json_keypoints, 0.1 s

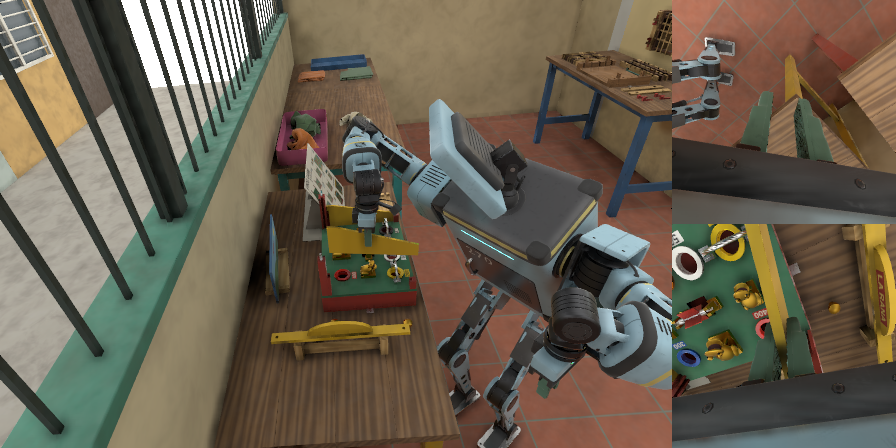R 359 -276 289, 1 -1 -100, 69 72 0, 8. L 400 332 301, 0 0 -100, 100 0 0, 22. Base. Camera 965 500 1065, -44 -69 -58, -81 58 -8
{"right": {"points": [358.2, -274.4, 409.3, 349.5, -286.0, 289.3, 368.5, -266.1, 289.2]}, "left": {"points": [400.7, 331.4, 421.2, 421.3, 331.5, 301.1, 378.9, 331.6, 301.3]}, "base": [0.0, 0.0, 0.000]}

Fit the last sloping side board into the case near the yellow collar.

{"right": {"points": [357.2, -274.0, 364.3, 352.9, -282.6, 244.2, 365.1, -266.8, 244.3]}, "left": {"points": [400.8, 331.0, 421.3, 421.4, 331.0, 301.2, 379.0, 331.1, 301.4]}}
